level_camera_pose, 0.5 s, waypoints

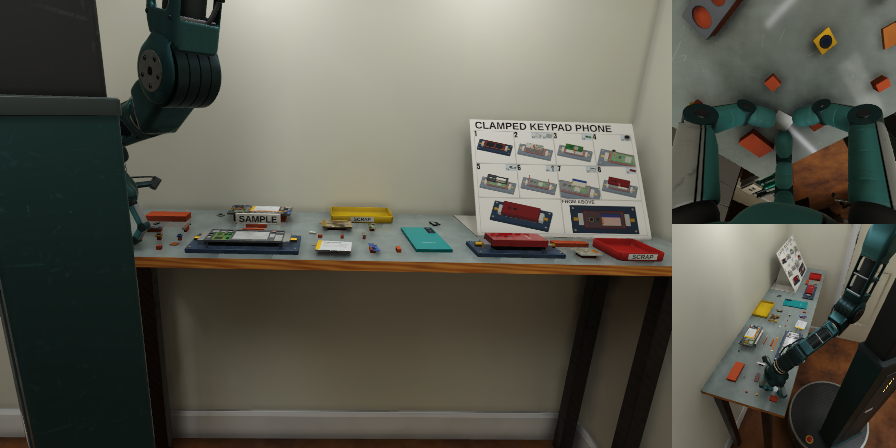R -441 297 830, 0 100 -1, 37 0 -93, 21, tips 0 -18 136, 16 9 137, -16 9 136. Base. Camera 296, 1 28 96, 100 -3 0
R390574458500600499537500407021t500500500i500500500m500500500 B500500500

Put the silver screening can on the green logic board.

R393565458500600500535500406005t500501499i496498498m504498498
